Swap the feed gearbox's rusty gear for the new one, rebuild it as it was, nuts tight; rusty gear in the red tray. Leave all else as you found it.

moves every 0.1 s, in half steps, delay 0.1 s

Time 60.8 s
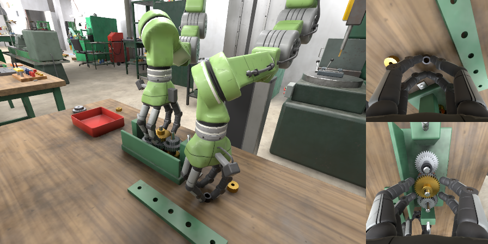C526 R486563362500600500563500578048t518468647i518533647m482532647r482468647e504513436 L514581326500600500406500467013t518513646i518484647m482495643r482506643e564507384

Rt500506500i500495500m500494500r500506500 L499498502500494500500t500501500
Rt500501500i500495500m500494500r500506500 Lt500501500i500498500m500499500r500501500
Rt500503499i500496499m500496499r500504499 L502494501t500502500i500498500m500498500r500502500
Rt500510497i500488496m500488496r500511496 L502484501t500503500i500497500m500497500r500503500
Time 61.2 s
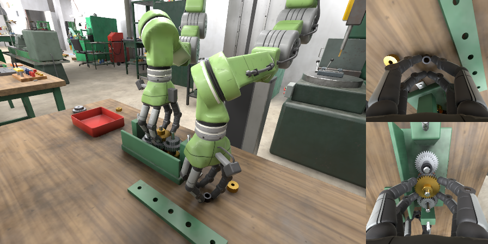C526 R486563362500600500563500578040t518472647i518528647m482527647r482474647e504513436 L514581326500600500407500464018t518515646i518482647m482493644r482508644e564507384

Rt500515495i500481494m500482494r500518494 L499474502m500496500r500504500
R501496503m500482494 L499468502t500502500i500500499m500492502r500506502
R501488503 L501462503m500492502r500507502
R499466502 L501450503500496500500t500501500i500501500m500493502r500506502
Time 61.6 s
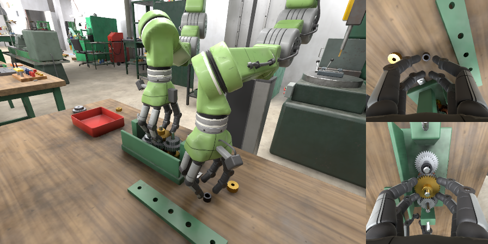C526 R486563362500600500563499578036t519474646i518527646m482526646r482476646e504513436 L514575326500600500407500464022t518518646i518480647m482487645r482513645e565505385

R499444504 L500440504500494500500r500504501
R490436503t500514496i500480494m500481494r500517495 L496432509500490500500m500497501r500503501
R475440499t500516495i500478493m500479493r500520493 L492426514500486500500
R444462495t500518494i500475492m500476492r500522492 L487428523501482498500
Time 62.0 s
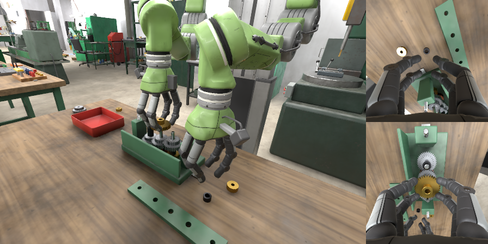C526 R484552362500600500563500578036t519474646i518527646m482526646r482476646e502508434 L513562327499600500409499458023t518519646i518481647m482482646r482518646e565501386

R416484495t499519494i500474491m500475491r500523492 L479438533501478498500
R402500494 L465458551500474500500
R400508493r500523491e473494485 L454478568500472500500e486488525
R402518494e449488476 L447492582503472499500
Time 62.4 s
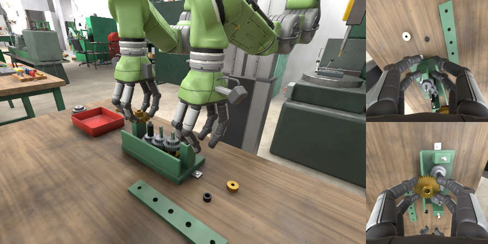C526 R466550360501600501563499578036t519475646i518526646m482525646r482476646e493504429 L507551336500600499418499443022t518519646i518481647m482481646r482519646e563498390

R404526493e451480477 L444498588502472501500
R414538495 L451508577500470500500
R429550496 L462524560500472500500
R448564497 L481546533502482501500
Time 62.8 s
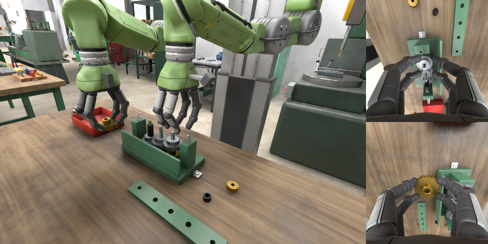C526 R445557359501600501563499578036t519475646i518526646m482525646r482476646e483501424 L496551353500600499433500426022t518519646i518481647m482481646r482519646e559501395

R467574496 L496562511502492501500
R486580499 L502552501
R500574500 L504532501
R506554502 L504514501
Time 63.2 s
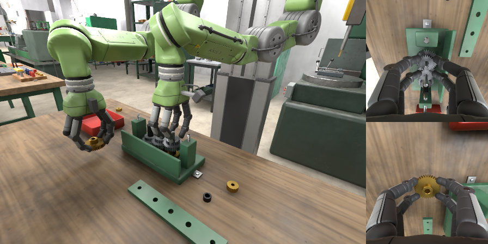C526 R438574358501600501563499578036t519475646i518526646m482525646r482476646e480502422 L494563355501600500437500422023t518519646i518481647m482481646r482519646e560506396

R506530502
R504512501
hold
hold
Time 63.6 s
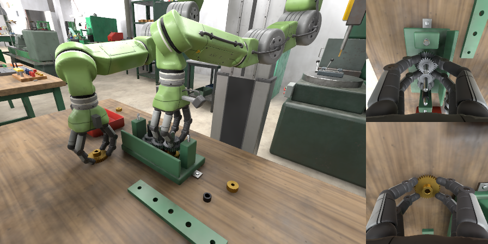C526 R439580358500600500563499578035t519475646i518526646m482525646r482476646e480503422 L494564355500600500437500422023t518519646i518480647m482481646r482519646e560506396

L502498501
Li500501499
hold
L504498501
hold
L502498501
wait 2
R501500503500498500500t500510497i500487496m500487496r500512496 Lt500495500i500504500m500505500r500496500
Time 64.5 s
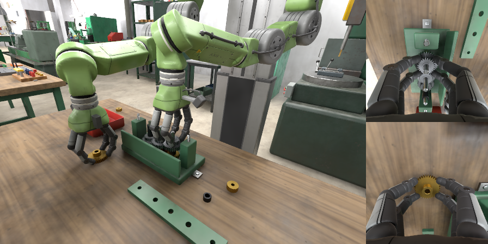C526 R439581358500600500563500578035t519475646i518526646m482525646r482476646e480503422 L494564355500600500437500422022t518519646i518481646m482481646r482519646e560506396

R501500503500494500500t500499500i500499500m500499500r500501500
R501500503500494500500i500501500m500501500r500499500 Lt500495500i500499500m500505500r500496500
R501500503500496500500t500499500i500501500m500501500r500499500 Lt500501500i500498500m500499500r500496500
R501498503t500499500i500502500m500502500r500499500 L502498501t500494497i500510497m500509496r500492497
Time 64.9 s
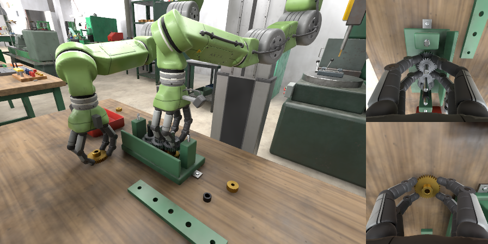C526 R439581358500600500560500580039t519473647i518528646m482527646r482474646e479503422 L494564355500600500437500422018t518515647i518481646m482484647r482515646e560506396

R503492503500498500500t500498500i500502500m500502500r500498500 L502496501t500488495i500518494m500517493r500485494
R503466503t500497500i500502500m500502500r500497500 Lr500488494
R504438501 L502492501t500487495i500518493m500515494r500488494
R506420502r500498500 L502486501t500486494i500520491m500517492r500486493
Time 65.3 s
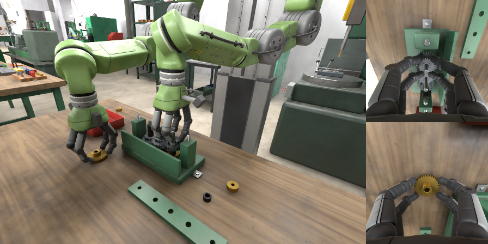C526 R439576358500600500559500581044t519470647i518531646m482529646r482472646e480503423 L494564355500600500437500422014t519514646i518483646m482488645r482510644e560506396

R512410502m500501500r500498500 L502478501t499485493i500523490m500519491r500485493
R531418503500502500500 L502458501t499483492i500525488m500520490r500483492
R554432506 L504434501i500525488
R578448509 L513426499i500525488m500517492r500486493
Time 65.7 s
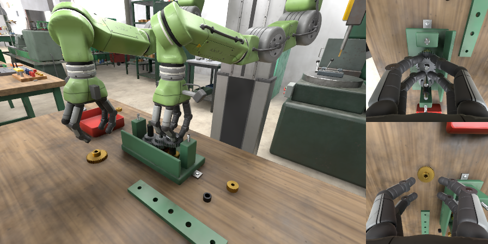C526 R443558358500600499560501580046t519469647i518531646m482530646r482470646e484502426 L494558356500600500437500422013t520513646i518484646m482491644r482508644e560503396

R595460509503502499500 L531434497t498484492m500516492
R605472511 L567458494
R610482510500502500500 L595482492
R612490511500502500500 L610500493m501514493
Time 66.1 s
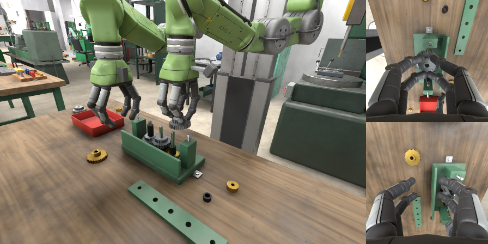C526 R463551360500600499561501579046t519469647i518531646m482530646r482470646e495505431 L504546354500600500437499422012t520513646i518484646m482493644r482507643e568500399

R605498511503502499500e527504508 L609510495e568522531
R582516510503502499500e518496503 L598530497e557534529
R555534507501502498500 L581552495
R528556505 L562576496i501525488m501514493r501487494
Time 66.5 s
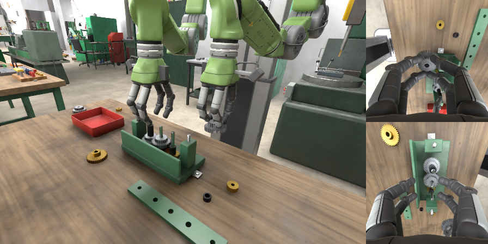C526 R483552362500600500562500578046t519469647i518531646m482530646r482470646e503507435 L526551353499600500437499422012t520513646i518484646m482493644r482507644e582506406

R507570503 L541590499i501526487m501514493r501488494
R499556502 L521592502
R499532502 L507586503i501525487m501513493r501488494
R501512503 L503562503i501526487m501513493r501488494
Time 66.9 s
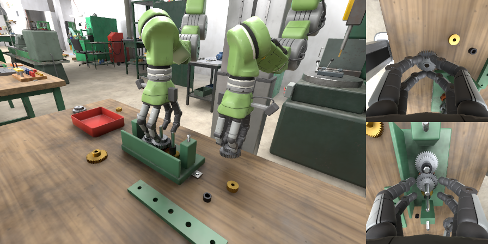C526 R485565362500600501562499578046t519469647i518531646m482530646r482470646e504513436 L534571352500600500437500422012t520513646i518484646m482493645r482507644e586515409

L501532503i501525488m501513493r501488494
R500498504 L500512504i501525488m501513493r501488494
L500508504500498500500i501525487m502513493r502488494
Li502525488m502513494r502489495
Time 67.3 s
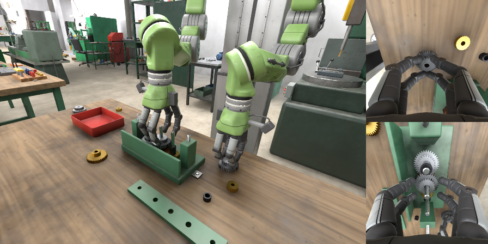C526 R486565362500600500562500578046t519469647i518531646m482530646r482470646e504513437 L534577352499600500437499422013t520513646i518484646m482493644r482507644e586517409

L500506504t497483492i502525488m502513494r502489495
Li502525487m502513494r502489495
Li502526487m502513494r502489495
L499498502500500500500i502526487m502513494r502489495
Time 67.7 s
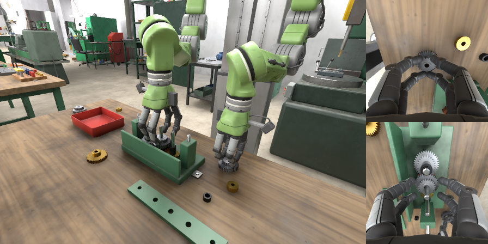C526 R486566362500600500562500578046t519469647i518531646m482530646r482470646e504513436 L534577352499600500438500422013t520513646i518484646m482493644r482507643e586517409

Li502526487m502513494r502489495
Li502526487m502512494r502489495
Li502526487m502512494r502490495
L501498503500500500500i502526486m502512493r502490495
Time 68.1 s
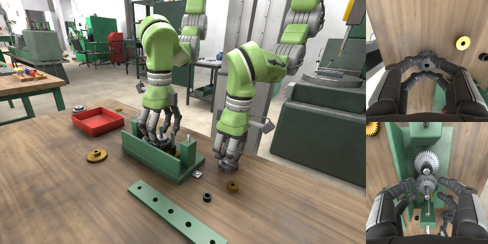C526 R486566362500600500562500578046t519469647i518531646m482530646r482470646e504513437 L534577352499600500438500422013t520513646i518484646m482493644r482507644e586516409

Li502526486m502512493r502490495
Lt497483491i502526486m502512493r502490495
Li502526487m503512494r503490495
Li502526487m503512494r503490496
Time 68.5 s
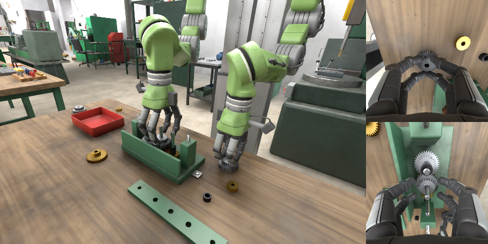C526 R486566362500600500562500578046t519469647i518531646m482530646r482470646e504513437 L534577352499600501438500422013t520513646i518484645m482493644r482507644e586516409

Li503526487m503512494r503490496
Li503526487m503512494r503490496
L501498503i503526487m503512494r503490496
Li503526486m503512493r503490495
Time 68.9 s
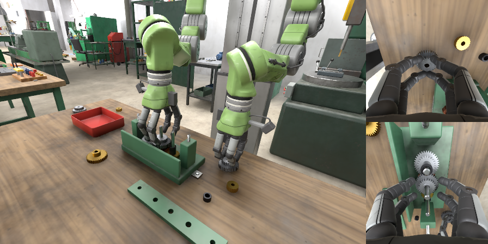C526 R486566362500600500562500578046t519469647i518531646m482530646r482470646e504513437 L534577352499600501438500422013t520513645i518484646m482493645r482507644e586516409

Rt499504500i500496500m500496500r500504500 L501502503t499489495i502517493m502507496r502494497
R499500502t499510500i500490500m500490500r500509500 L500506504498504499500t500498499i500503499m500501499r500499499
R499502502t500512500i500488500m500488500r500511500 L500508504499506497500t500501500i500499500m500499500r500501500
Rt500512500i500488500m500488500r500511500 L500508504499506497500t499501500i500499500m500498500r500502500
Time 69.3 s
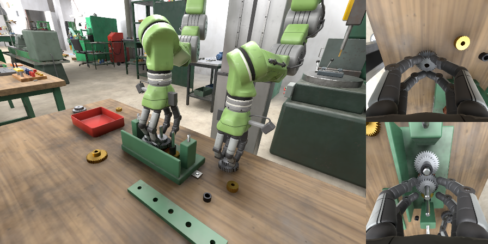C526 R486566362500600500562500578029t518478647i518523646m482523646r482477646e504513437 L534577352499600500436500423016t520514646i518483646m482493644r482507643e586516409

R499502502i500489500m500490500r500511500 Lt499502500i500499500m500497501r500503501
R499504502t500505500i500495500m500495500r500504500 L500504504t499502500i500499500m500496501r500504501
R501504503t500499500i500501500m500499500r500504500 L500500504i500498499m500496501
Rt500506498i500492497m500492497r500506498 L500494504t500501499m500496501r500504501
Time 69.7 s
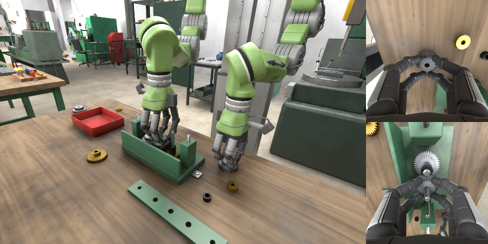C526 R485567362500600500562500578016t518484647i518517647m482516647r482485646e504513437 L534577352500600500435500424021t520518646i518480646m482490644r482510644e586517409

Rt500513494i500481492m500483492r500516493 L501488503500502500500i500499500m500497501r500503501
Rt500515494i500478491m500480491r500518492 L501484503i500501500m500499500
Rt500513494i500482492m500484493r500515493 L501482503t499500501i500502501m500496501r500504501
R500496500t499511495m500484493 L499480502m500495501r500505501
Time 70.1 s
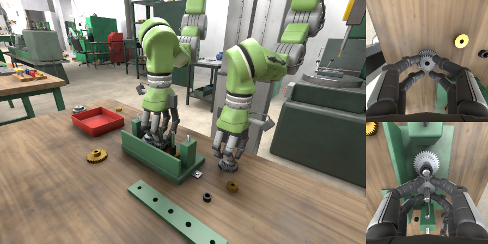C526 R486567362500600500562499578010t519487646i518514646m482512645r482487645e504513437 L534575352500600500434500425021t520518645i518480646m482487645r482513645e586516409

L499478502t499501501m500494501r500506501
R499494502 L499476502i500500501m500496501r500504501
R499490502 L499472502i500499500r500503501
R502486501 L497464503
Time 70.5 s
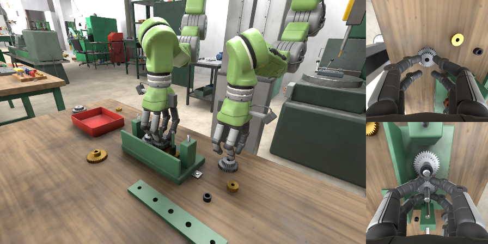C526 R485566362501600500562499578010t519488646i518514646m482512645r482488645e504513437 L534569352500600500434500425022t519519646i518481647m482482646r482518646e586514409

R502474501t499511495i500482492m500483493r500516493 L494458504
R499450502t499513494i500480490m500481491r500519491 L493454506500498500500m500499500
R499430502t499515493i500477489m500478490r500521490 L489454506
R498418506t499516493i500476488m500477489r500522489 L475458510
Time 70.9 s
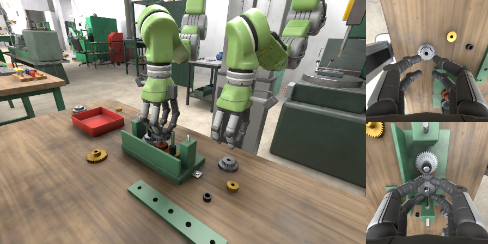C526 R485557362500600500562500578009t520488645i518513646m482512645r482488645e504510436 L532560353500600499435499424022t519519646i518481646m482481646r482519646e585510408

R491422522 L458464514
R477450553 L448466518
R464478581 L440470522500498500500
R458494597 L429474524
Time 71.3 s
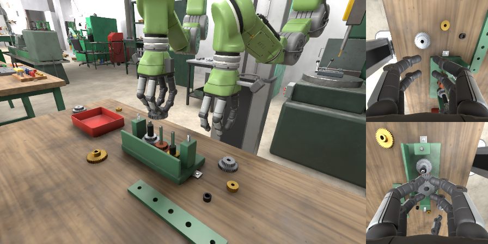C526 R481546372500600500562500578008t520489645i518513645m482511645r482488645e503506443 L521553356500600500435500424022t519519646i518480646m482481646r482519646e578507405

R455502605 L421482527500498500500
R455512605e510498579 L414488529e470498488
R458524597 L409494529
R463540589 L400498530500498500500
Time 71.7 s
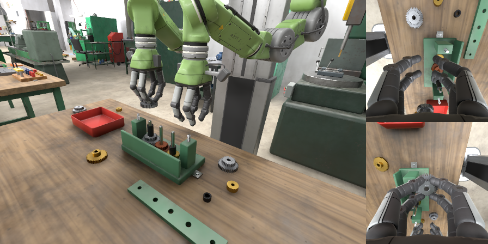C526 R471549394500600499562500578008t520489645i518513645m482511645r482488645e505507460 L502550362501600500436500423022t519519646i518480646m482481646r482519646e566504401

R469558574 L398500531
R476574555 L400502530501498503500
R486586535 L415512525
R495590518 L446534518
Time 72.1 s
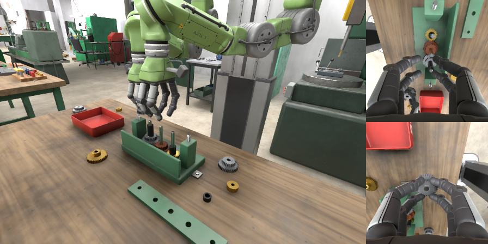C526 R465565406501600500562499578008t520489645i518513645m482511645r482488645e509515469 L480551368501600500437501422022t519519646i518480646m482481646r482519646e549502398

R502578507 L476558508
R506550502 L495576502
R506526500 L504576500
L504556500499498504500
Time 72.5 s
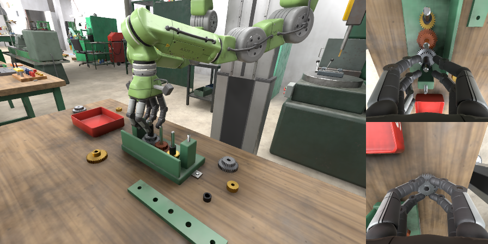C526 R465578407501600500562499578008t520489645i518513645m482511645r482488645e509519470 L476566369501600500437501422022t519519646i518480646m482481646r482519646e547507398

L504530500
R501498503 L504512500
hold
hold
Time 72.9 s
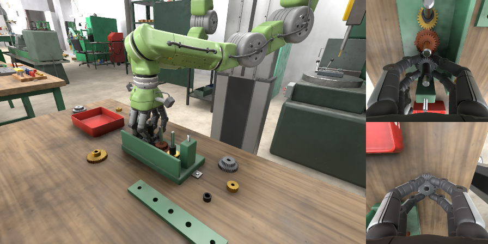C526 R465578407501600500562500578008t520489645i518513645m482511645r482488645e510519470 L477570369500600500438500422023t519519646i518480646m482481646r482519646e548509398

L502498501
hold
hold
R504498500
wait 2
R504498501500498500500 Lt500499500i500501500m500501500r500499500
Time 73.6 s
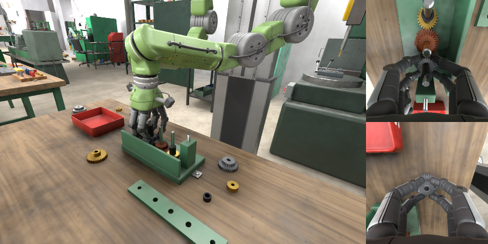C526 R465578407500600500562500578008t520489645i518513645m482511645r482488645e510519470 L477570369500600500438500422023t519519646i518480646m482481646r482519646e548509398

R504500501500496500500t499511495i500482492m500483492r500517492 Lt500496500i500504500m500504500r500496500
R502500501500494500500t499502498i500494497m500495497r500505497
R502500501500494500500t499494501i500504501m500506501r500495501 Lt500496500i500499500m500504500r500496500
R502498501t499493501i500506501m500508501r500493501 L502498501t500501500m500504500r500496500
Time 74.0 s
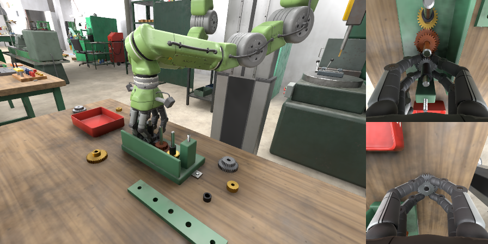C526 R466578407501600500559500580012t520486645i518514646m482513645r482486645e510519470 L477570369500600500438499422019t519516647i518481647m482484646r482515646e548509398

R502494501t498493501i500507501m500509501r500493501 L502496501t500496498i500507497m500505498r500496498
R502490501t498495501m500506501r500494501 Lt500490496i500517494m500514494r500487495
R502484501t499499500i500502500m500502500r500498500 L502494501t500487495i500520493m500517493r500485493
R502478501t500501500i500499500m500499500r500501500 L502488501m500514494
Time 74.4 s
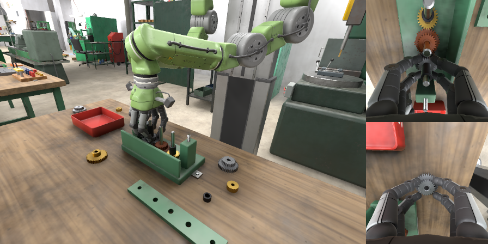C526 R466576407501600500559499581025t518479647i518521647m482521646r482479646e510519470 L477570369500600500438500422015t519514646i518483646m482489645r482510644e548509398

R503476499i500499500 L503480499t499486494i500520492m500514493r500487494
R503472499 L503458499500500500500t499484493i500523490m500514493r500487494
R503466499 L503434499t499482492i500526488m500516492r500484492
R505456498 L503412497r500486493
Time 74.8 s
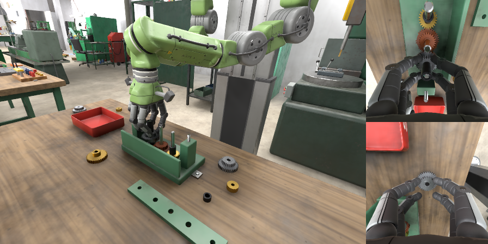C526 R465570407501600500559500581023t518481647i518520647m482519646r482481646e509517470 L476562370500600500438500422014t520513646i518483646m482491644r482506643e548507398

R508448495 L508404495i500526487
R509444488 L525426480i500526488m500517491r500484492
R512446481 L549456461
R517448466 L570480446
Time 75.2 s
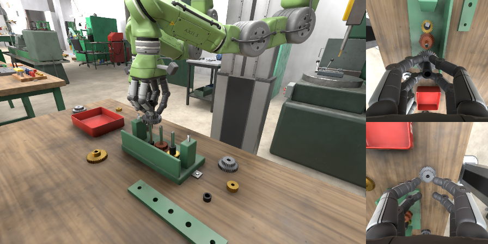C526 R467559405501600500559500581023t518481647i518520647m482519646r482481646e508512467 L482547365500600499438499422009t520511645i518485646m482494643r482506643e551501397

R524452454 L581490435
R530464439 L586494433
R535474428 L588496433i500524488m500515492r500485492
R538486418 L586498433
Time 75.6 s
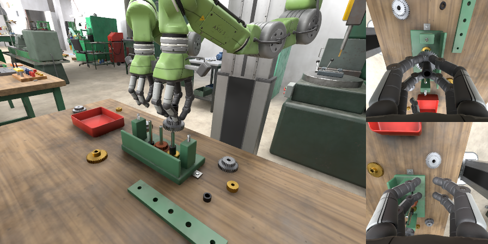C526 R473551391500600501559499581023t518481647i518520647m482519646r482481646e505508458 L500547351499600500438500422009t520511645i518485647m482494643r482506643e561502394

R543494412497498501500 L586496435t499487494i500523489m500514493r500486493
R544498410 L586496435
R543500412 L585498436
R537506422498500499500 L573498445
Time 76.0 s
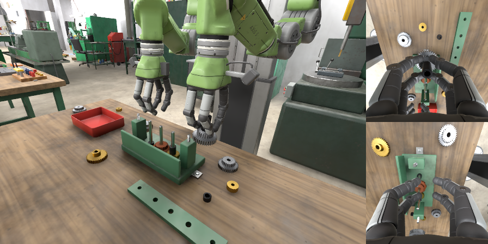C526 R482550371500600501558500581023t518481647i518520647m482519646r482481646e504507443 L518547336499600500438500422009t520511645i518485647m482494643r482506643e569502392

R531520437 L558496456t499488495i500521490m500513494r500487494e518490488
R516548465 L532496478m500512494r500488494e507486492
R504572491e500524496 Lt499489495i500520491e501494496
R499580504 Lt499490495i500518491m500509495r500490495
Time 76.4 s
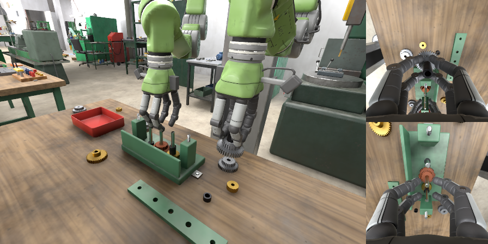C526 R486560362500600501558499581023t518481647i518520647m482519646r482481646e504509436 L526547330500600500438500422009t520511646i518486647m482495643r482506643e572501390

R498576506 Lt499491496i500516493m500507496r500492496
R500558504 Lt499492496i500515493m500506497r500493497
R500534504 Lt499493497i500514494r500494498
R500514504 Lm500505498
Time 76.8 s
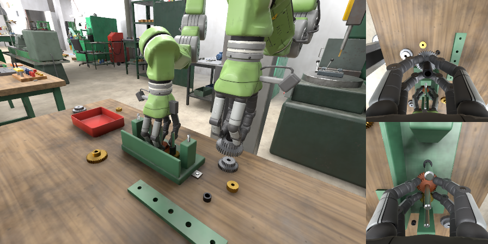C526 R486573362500600500558500581023t518481647i518520647m482519646r482481646e504514437 L526547330500600500438500422009t520511646i518486647m482494643r482506643e572501390

Lr500495498
R499500502 L501496503t499494497i500513495m500504498
Li500512495r500496498
Lt499495497i500511495m500503498
Ri500499500
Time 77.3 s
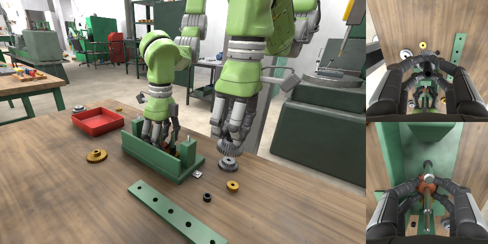C526 R486573362500600500558500581023t518481647i518520647m482519646r482481646e504514437 L526547330500600500438500422009t520511646i518486646m482494644r482507644e572501390

L499498502t499493497i500512495m500505498r500495498
Rr500499501 Lt499490495i500517492m500509495r500490495
L499496504t499488494i500519490m500512494r500487493
hold
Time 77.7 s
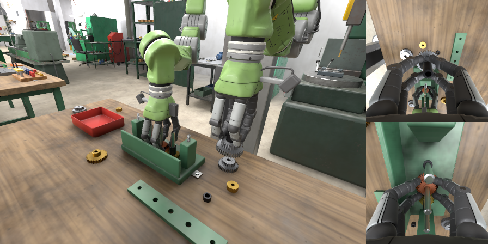C526 R486573362500600500558500581023t518481647i518520647m482519646r482481647e504514437 L526547330500600500438500422009t520512646i518486646m482494643r482507644e572501390

Lt499487494i500520490m500512494
Li500521490m500512494r500486493
Rt500505500i500495500m500496500r500505500 Lm500513494
Ri500499500 Lm500512494
Rt500503500m500496500r500506500
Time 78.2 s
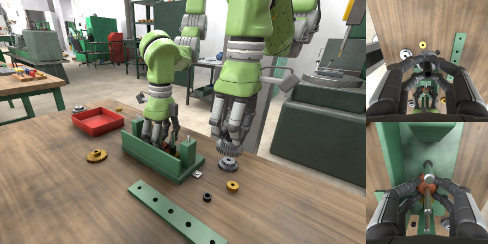C526 R486573362500600500559500581020t518483647i518519647m482517646r482484647e504514437 L525547330500600500438500422009t520511646i518486646m482495643r482507644e572501390

Rt500499500m500496501
Rt500506498i500491497m500494498r500507497
Rt500516493i500477491m500481491r500519490 Lt499488495i500520491m500511495r500487494
Rt500525488i500467483m500471483r500529483
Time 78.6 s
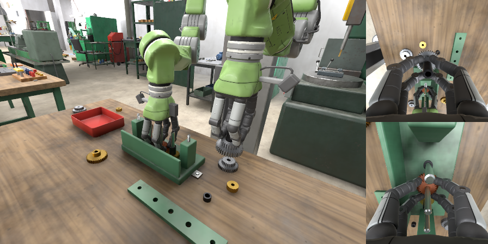C526 R486573362500600500558500581017t518485646i518518646m482511645r482491645e504514437 L525547330500600500438500422009t520511646i518486646m482495643r482507644e572501390

Rt500519491i500473487m500481490r500519490
Rt499518492i500474488m500487493r500512494 Lt499489494i500518491m500509495r500489494
R500496504m500488494r500511495 Lt499490495i500516492m500508496r500490495
Lt499491496i500515493m500506497r500492496
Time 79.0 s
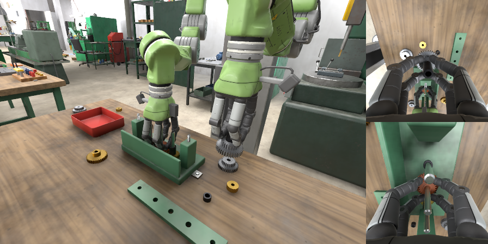C526 R486573362500600500558500581016t519485646i518517646m482508643r482495643e504514437 L525547330500600500438500422009t520511646i518486646m482495643r482507644e572501390

R501494503t499519491i500473487m500486493r500513494
R501490503t499518492i500474488m500488495r500511495 Lm500507497r500491496
R501484503t499520490i500471485m500485492r500515492
R499472502t499523488i500468483m500481490r500518490
